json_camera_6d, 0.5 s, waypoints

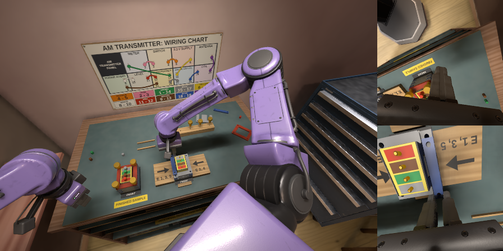R -80 129 685, 0 67 74, -97 18 -16, 15. L -324 234 464, 0 67 74, -92 -28 25, 0. Base. Head -43 48. Camera 663, 0 -67 -74
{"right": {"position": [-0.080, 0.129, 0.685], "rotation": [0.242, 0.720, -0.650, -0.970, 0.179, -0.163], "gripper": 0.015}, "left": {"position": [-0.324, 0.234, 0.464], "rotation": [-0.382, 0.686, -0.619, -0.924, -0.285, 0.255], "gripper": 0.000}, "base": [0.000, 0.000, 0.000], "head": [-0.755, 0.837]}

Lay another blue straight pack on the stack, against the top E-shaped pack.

{"right": {"position": [-0.081, 0.127, 0.687], "rotation": [0.241, 0.723, -0.647, -0.970, 0.183, -0.157], "gripper": 0.030}, "left": {"position": [-0.324, 0.234, 0.464], "rotation": [-0.382, 0.686, -0.619, -0.924, -0.285, 0.255], "gripper": 0.000}, "base": [0.000, 0.000, 0.000], "head": [-0.754, 0.837]}
